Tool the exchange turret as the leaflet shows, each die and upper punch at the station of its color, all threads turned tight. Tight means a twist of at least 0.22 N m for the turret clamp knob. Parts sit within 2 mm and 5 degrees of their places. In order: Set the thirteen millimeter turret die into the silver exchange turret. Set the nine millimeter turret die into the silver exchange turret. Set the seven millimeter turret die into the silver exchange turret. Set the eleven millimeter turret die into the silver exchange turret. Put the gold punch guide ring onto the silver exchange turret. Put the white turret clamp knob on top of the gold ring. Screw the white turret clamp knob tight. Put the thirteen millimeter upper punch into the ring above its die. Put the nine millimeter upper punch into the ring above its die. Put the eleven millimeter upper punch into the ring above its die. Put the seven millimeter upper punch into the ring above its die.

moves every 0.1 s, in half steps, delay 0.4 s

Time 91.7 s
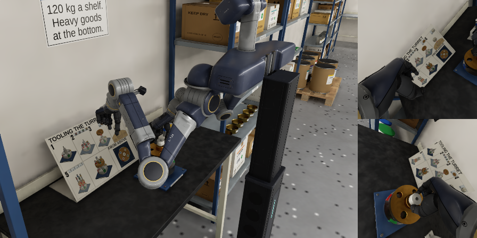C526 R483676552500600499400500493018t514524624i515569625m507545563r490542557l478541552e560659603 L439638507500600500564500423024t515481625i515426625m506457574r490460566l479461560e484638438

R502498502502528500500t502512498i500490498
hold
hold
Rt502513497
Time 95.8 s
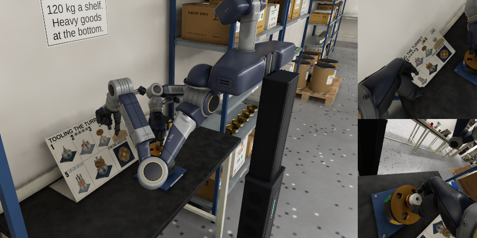C526 R483676552500600500498500400017t515524624i516569625m507544570r490540562l479539556e544641616 L439638508500600500564500423024t515481625i515426625m506457574r490460566l479461560e484638438

R502498502500604498500m500500497l500501498
R501498504500606498500r500501498
R501498504502606500500i502485496m500501498l500501499
R503500504502604500500t501514497r499501498l500501499
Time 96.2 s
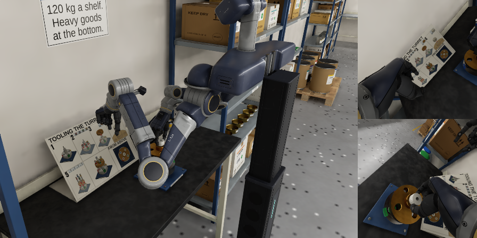C526 R483676552500600500435500424018t516524624i515570625m507544567r490540560l479539554e556648617 L439638507500600500564500423024t515481625i515426625m506457574r490460566l479461560e484638438

R503500504502602500500
R503500504502592500500e445496453
R503498504502576500500r500502499l500501499
R503498504500544500500
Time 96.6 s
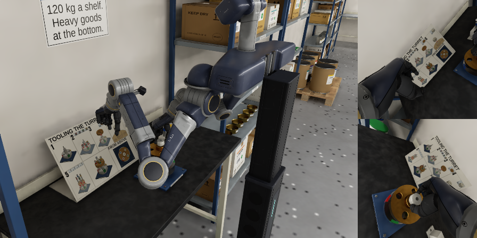C526 R483676552501600499400500492018t516524624i515570625m507544564r490541557l479540552e560658606 L439638507500600500564500423024t515481625i515426625m506457574r490460566l479461560e484638438

R505498503500516500500
hold
hold
R502500502t500512498i501490498
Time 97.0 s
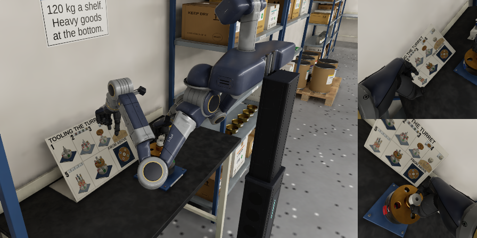C526 R483676552500600500415500553018t516523625i516569625m507545563r490543556l478542551e550658594 L439638507500600500564500423024t515481625i515426625m506457574r490460566l479461560e484638438

R502500502500494500500t499504499i500497499
R502500502500476500500t500499500i500501500
R502500502500454500500t500498500i500502500
R502498502500428500500t500497500i500503500e542502543
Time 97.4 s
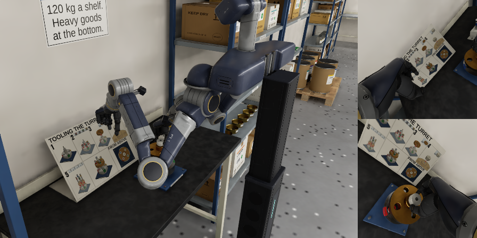C526 R483676552500600500416500554019t517523625i516569625m507545563r490543555l478542551e549658594 L439638508500600500564500423024t515481625i515426625m506457574r490460566l479461560e484638438

R504498499500408502500
R504498499498398502500e539488560
R504498497498396502500t499499500m500499504r500498504l500499503
R502496498498396502500t499500500i500501500m500500506
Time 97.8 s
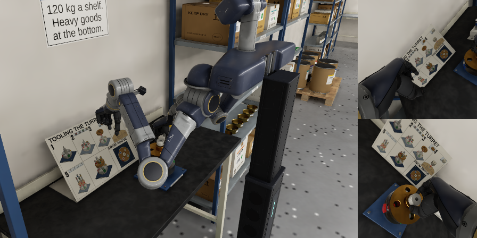C526 R483676552501600500405501532021t517521625i515570625m507545563r490543555l478542551e553659596 L439638508500600500564500423024t515481625i515426625m506457574r490460566l479461560e484638438

R502496498498396500500m500500506r500498507l501498506
R502498500498396500500m499500505
R502498500498398500500t499500500m499499504r500499505l500500503
R504496499496398501500m500499503r500500502l500500502
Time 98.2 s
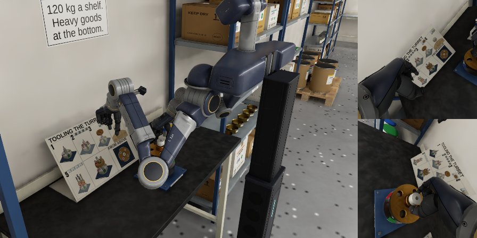C526 R483676552500600501409501459024t516519625i515573625m507544565r490542558l478541552e560656609 L439638508500600500564500423024t515481625i515426625m506457574r490460566l479461560e484638438

R504496499496396501500m500500502r500500502
R504498497498396500500
R504498497498400502500l501500501
R504498499498412502500m500500501e426450465
